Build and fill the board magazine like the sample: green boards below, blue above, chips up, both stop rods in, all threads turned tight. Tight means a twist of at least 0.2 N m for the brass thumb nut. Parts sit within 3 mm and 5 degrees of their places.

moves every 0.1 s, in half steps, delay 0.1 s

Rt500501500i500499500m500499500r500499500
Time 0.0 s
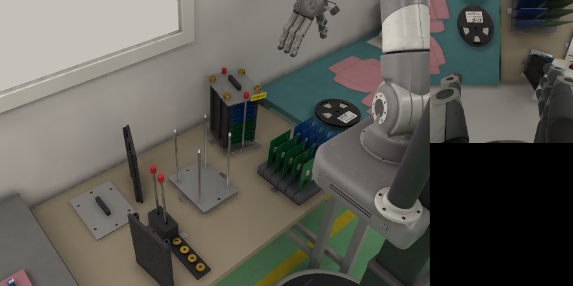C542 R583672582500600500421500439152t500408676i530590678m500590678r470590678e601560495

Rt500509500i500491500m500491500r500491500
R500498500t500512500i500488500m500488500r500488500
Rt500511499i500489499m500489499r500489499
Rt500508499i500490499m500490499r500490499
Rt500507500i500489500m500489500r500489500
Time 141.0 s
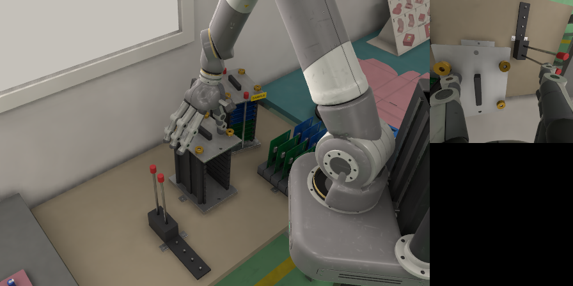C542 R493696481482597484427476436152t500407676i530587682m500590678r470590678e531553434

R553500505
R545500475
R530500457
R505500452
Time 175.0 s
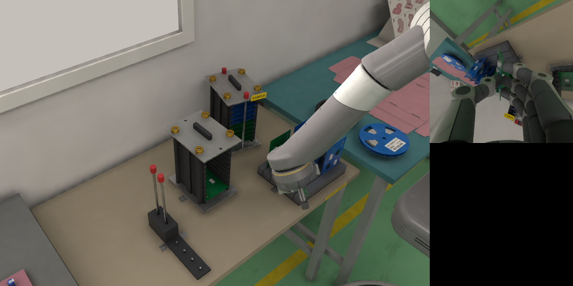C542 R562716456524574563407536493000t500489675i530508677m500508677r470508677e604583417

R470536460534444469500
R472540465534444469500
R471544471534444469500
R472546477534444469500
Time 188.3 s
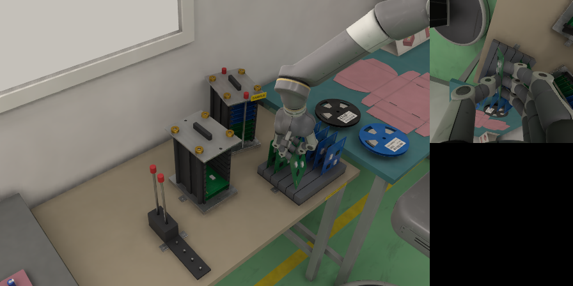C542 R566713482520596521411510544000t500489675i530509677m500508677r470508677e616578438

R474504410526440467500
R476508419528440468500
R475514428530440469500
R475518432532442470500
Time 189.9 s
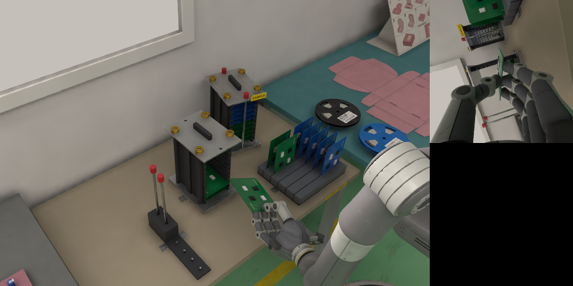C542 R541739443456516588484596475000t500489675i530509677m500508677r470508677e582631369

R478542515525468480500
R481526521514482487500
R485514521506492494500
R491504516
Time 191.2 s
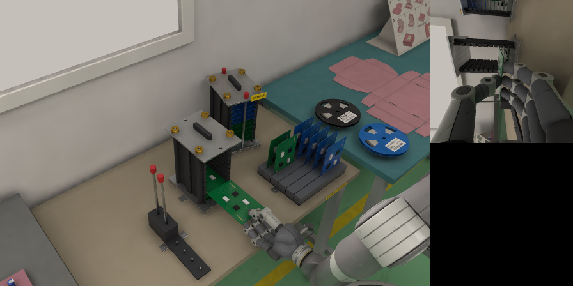C542 R534749448436507576505600495000t500489675i530509677m500508677r470508677e582651361

R495500509
R492500509
R492500509
R493500508
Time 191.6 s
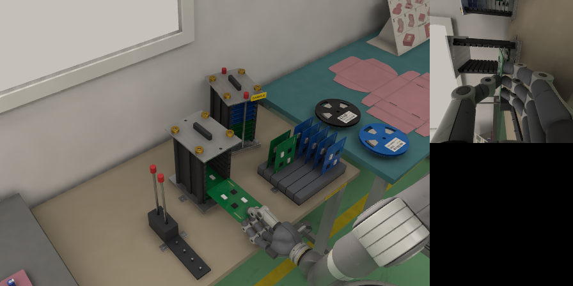C542 R533749449436507576505600496000t500489675i530509677m500508677r470508677e581652362

R496498507
R497498505
hold
hold
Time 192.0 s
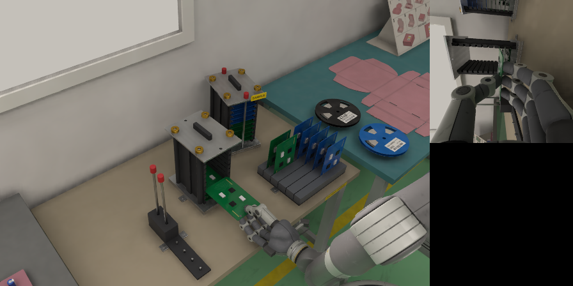C542 R531749451436507576505600496000t500489675i530509677m500508677r470508677e581652363

hold
R495500509
R486500520
R475500532e482504527
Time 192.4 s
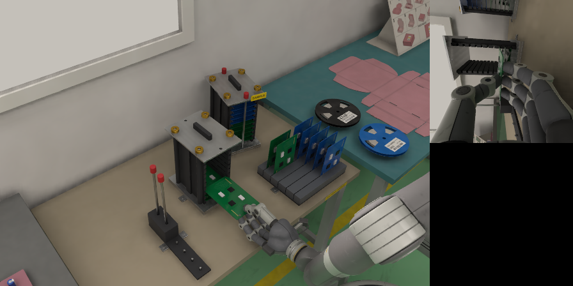C542 R530749452436507576505600496000t500489675i530509677m500508677r470508677e580652363

R464500542t500519491
R456500551
R455500553
R461498547
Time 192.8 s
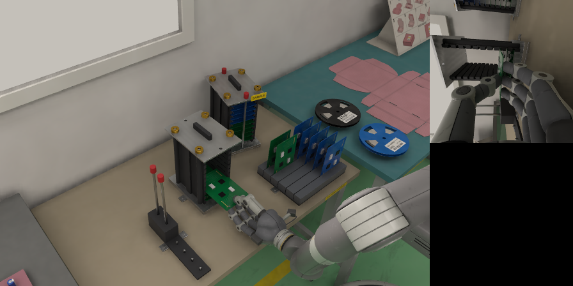C542 R522749462436506577505600496000t500489675i530509677m500508677r470508677e576654370

R469498537
R479500525
R489500515t500515494i500491496m500492497r500492497
Rt500505498i500497499m500497499r500497499
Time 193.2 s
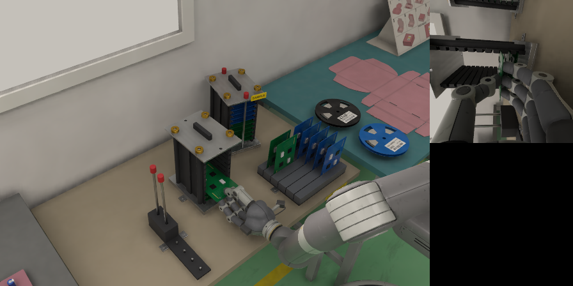C542 R516749469436507577505600496000t500489675i530509677m500508677r470508677e572655376

Rt500499500i500501500m500501500r500501500
R500500500t500498500i500502500m500502500r500502500
Rt500497500i500503500m500503500r500503500
Rt500496500i500504500m500504500r500504500
Rt500492500i500507500m500507500r500508500
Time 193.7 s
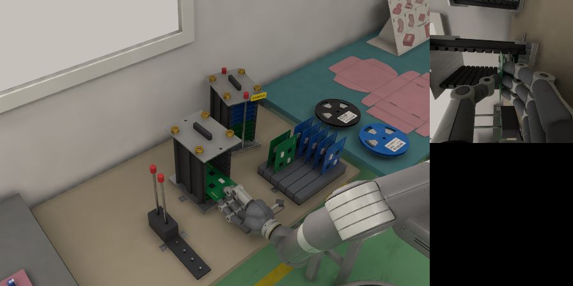C542 R516749470436507576505600496001t500487676i530511678m500511678r470511678e572655376

hold
Rm500505500
hold
Ri500501500
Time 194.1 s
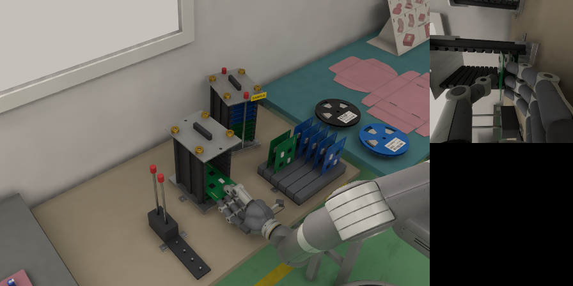C542 R516749470436507576505600496014t500480676i530518678m500518678r470518678e572655376

hold
hold
R511500490
R519498479
R521494475
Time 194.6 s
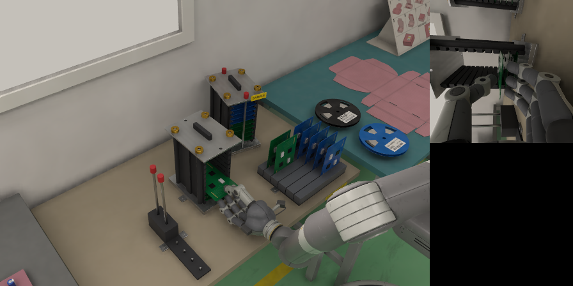C542 R517749468436507576505600496016t500479676i530519678m500519678r470519678e573655376

R520492477
R512484484
R501476494
R492482509
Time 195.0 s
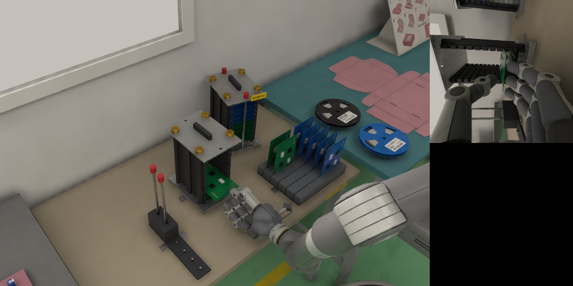C542 R520746464436507576505600496016t500479676i530519678m500519678r470519678e575652372

R483492520
R476498530
R474498533
R475500532
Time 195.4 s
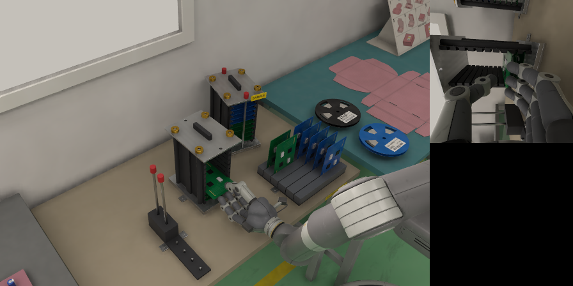C542 R516745469436506577505600496016t500479676i530519678m500519678r470518678e574651374

R477500528
R482500522
R489498515
R493500508
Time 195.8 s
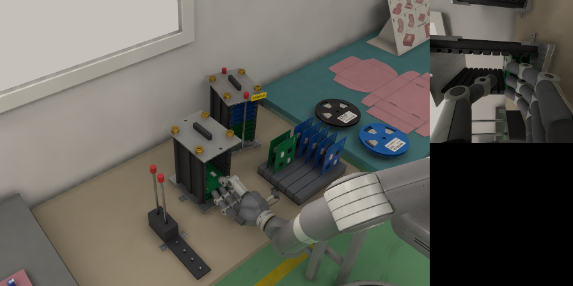C542 R512745474436506577505600496016t500479676i530519678m500519678r470518678e571652379

R496500502
R499500502
hold
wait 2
R513498486
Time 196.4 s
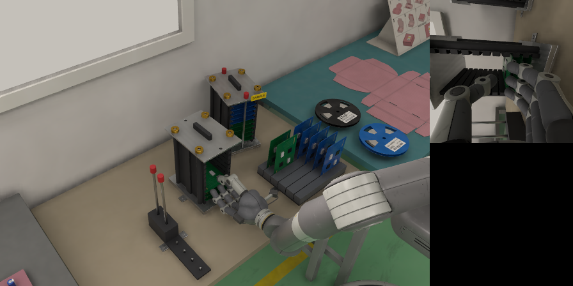C542 R511745475436507576505600496016t500479676i530519678m500519678r470518678e571652380

R525494473497502501500
R540488468495508504500
R550478474489520510500t500503500i500498500m500497500r500498500
R555468497479538520500t500504499m500498500e502424529
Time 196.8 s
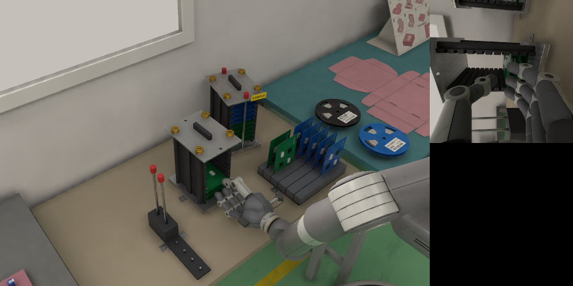C542 R516743470438507578504600494016t500479676i530519678m500519678r470518678e573649376

R553458524470554527500t500502500m500498500r500498500e496404562
R550456541466560531500t500506498i500497499m500498499r500497499
R550456541465562533500t500500501i500499500m500499500r500499500
R550456541465564533500t500504499i500498500m500498500r500498500
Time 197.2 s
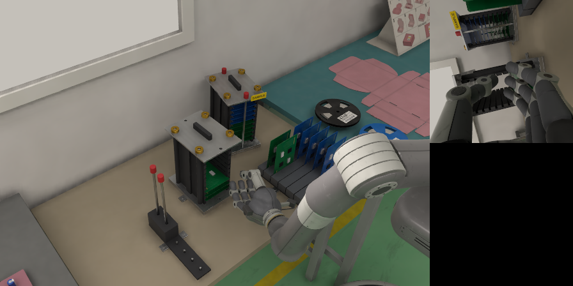C542 R529735474466516593480595476011t500482675i530516678m500517678r470516678e573631387

R546458543466564534500t500498501i500502501m500502501r500501501
R544460544468564535500i500500501m500500501
R545464542470566536500r500501500
R542466543472566537500
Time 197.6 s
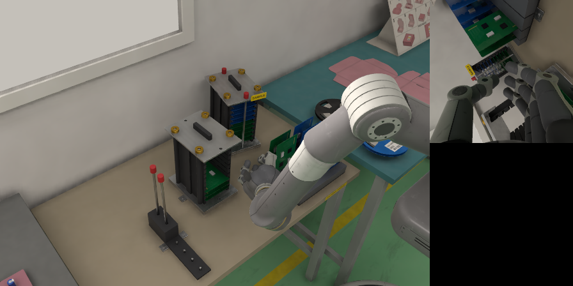C542 R540727482504536593445579472010t500483675i530516678m500517678r470516678e577612405

R539468544472564537500
R539470544471564538500
R538472546472564539500
R537476545472562539500
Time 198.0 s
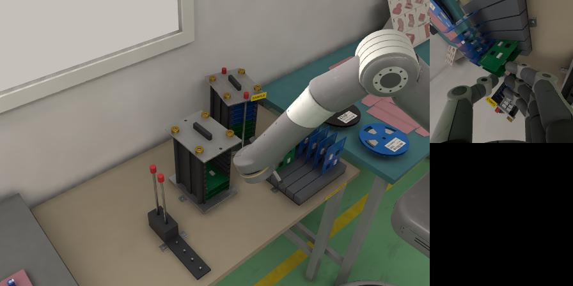C542 R550721491532560574416554492010t500482676i530516678m500516678r470516678e585600424

R533478542473562542500
R534480541472562544500
R534484541472560544500
R531488541474560545500
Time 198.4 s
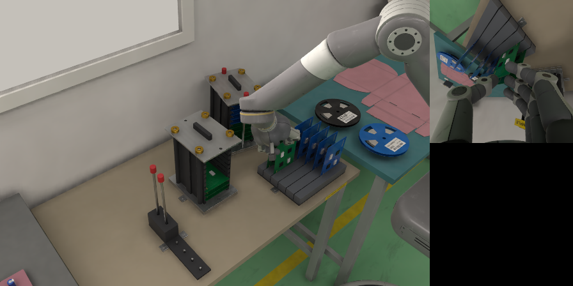C542 R558717499537583543407528526010t500482676i530516678m500516678r470516678e597591440

R531490541473560547500
R531492539473558547500
R530494536476554546500
R522504529482540536500
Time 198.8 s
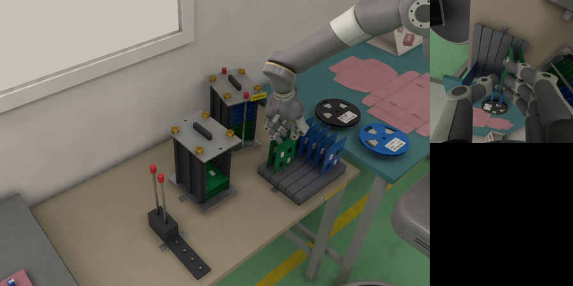C542 R564715506518598512421507561010t500482676i530516678m500516678r470516678e613584453

R515516518489526523500
R506520510493514512500
R502516504
R502508501
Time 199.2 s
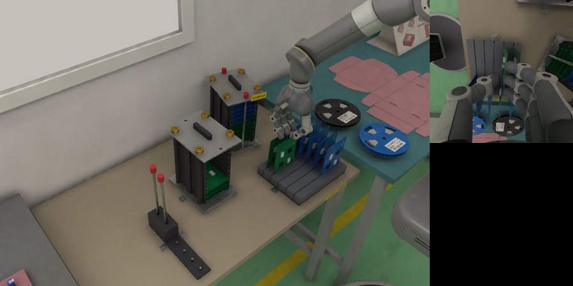C542 R567718510500600500436500577010t500482676i530516678m500516678r470516678e621583459

hold
R500500500
hold
R499502502
R493512508
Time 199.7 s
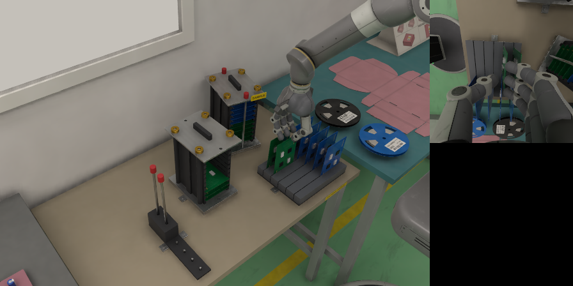C542 R567719510500600500436500577010t500482676i530516678m500516678r470516678e621583460

R487524514
R489528510
R496524502
R501520498
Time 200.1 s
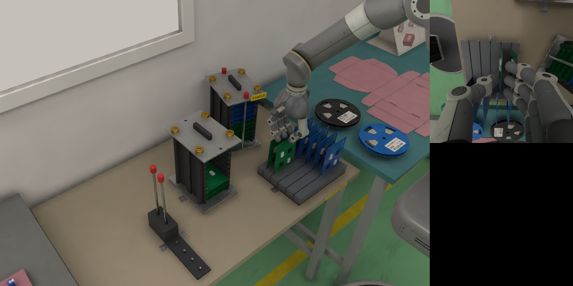C542 R565723512500600500436500577010t500482676i530516678m500516678r470516678e618586462

R500516500
R499512502i500501500m500501500
R500512500501498498500t500504500i500496500m500496500r500498501
Ri500496500m500496500r500497501
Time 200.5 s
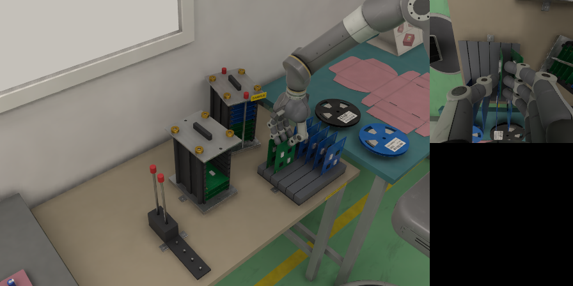C542 R565726512499600500436499577008t500482676i530514678m500514678r470514677e617587463

R499510502t500505500i500496500m500496500r500497501
Rt500505500i500496500m500496500r500496500
Rt500499500i500496500m500496500r500496500
Rt500505497i500499499m500499499r500499499
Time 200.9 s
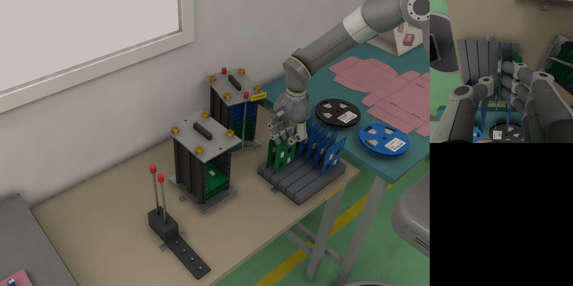C542 R565726512499600502435498576000t500486676i530509678m500509678r470510678e617587463

Rt500513494i500496498m500496498r500496498
Rt500522489i500493496m500493496r500493496
Ri500492496m500492496
R500504500t500520490i500491496m500491496r500492497
R500492500
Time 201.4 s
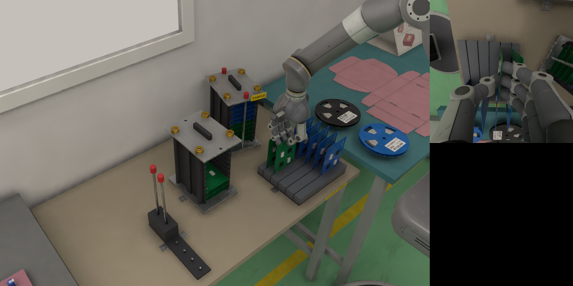C542 R565726512500600501435499576000t500488675i530507677m500507677r470507677e616588463

R500478500
R498460492500496496500
R498450476502488492500
R495456446507470481500
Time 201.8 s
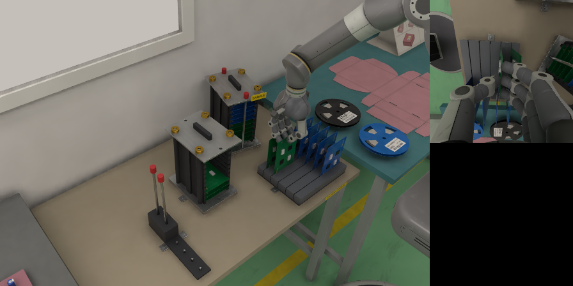C542 R565722511501600501435500576000t500488675i530508677m500508677r470508677e618586461

R488470417511454469500
R484480400515446462500
R485486394517440459500
R486490397519438460500
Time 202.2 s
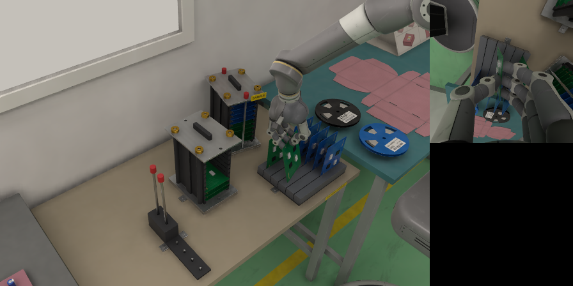C542 R563714495518598512416509553000t500489675i530508677m500508677r470507677e614582448

R486494401521440464500
R484500408523438465500
R485506415525438466500
R484512421525438468500
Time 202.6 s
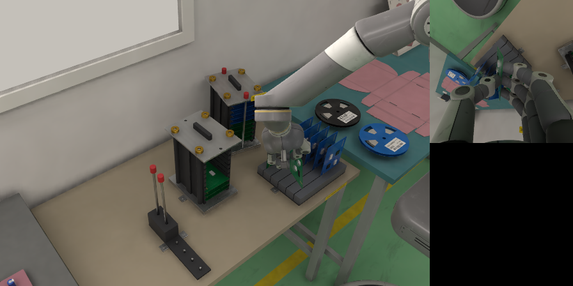C542 R560712474532586539405530512000t500489675i530508677m500508677r470507677e606583433

R482514427526438471500
R483520434528438472500
R481524441528438472500
R479530448530440473500
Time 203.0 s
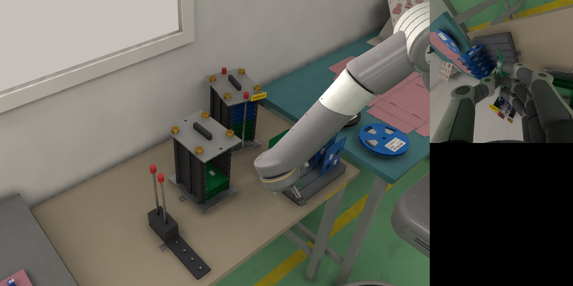C542 R556715459524568569417552477000t500489675i530508677m500508677r470507677e597588417

R480534456533440475500
R478538462535440476500
R478540466535440476500
R477544475536442475500
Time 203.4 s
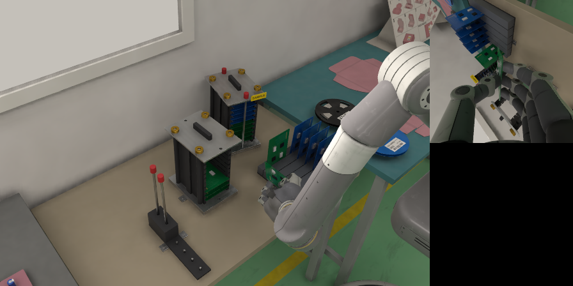C542 R550722449498546589445574460000t500489675i530508677m500508677r470507677e589599399

R476548481538444474500
R474554489541446473500
R473558496543446474500
R472556500542448476500
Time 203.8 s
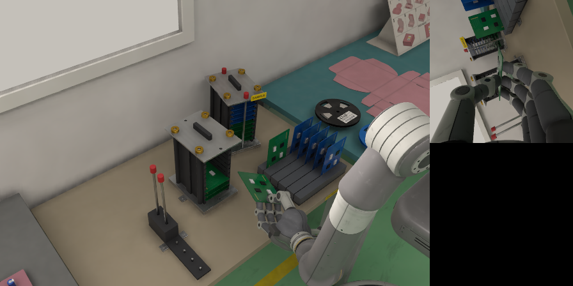C542 R544732445466524591479592468000t500489675i530508677m500508677r470507677e583618379

R475552504537452476500
R476538509526464483500
R478524517517478491500
R484512519t500519491i500489495m500490496
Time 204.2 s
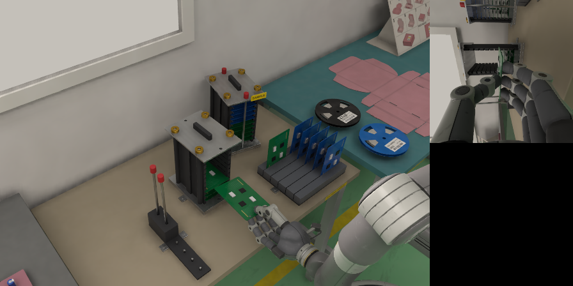C542 R537743444438508578503600492000t500489675i530508677m500508677r470507677e582641364

R491506516501498498500e490510513
hold
R500498504
R500498500
